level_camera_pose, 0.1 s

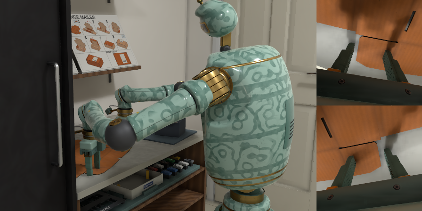R -142 530 1708, -1 100 -6, 26 6 96, 56. L -228 530 1389, 1 100 5, 27 -5 96, 56. Base. Camera 544, 0 21 98, 100 -1 0
R464632677499600494526506596056 L443632597501600505527495596056 B500500500

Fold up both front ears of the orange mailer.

R464633677499600494526506596056 L443633598502600505527494596056
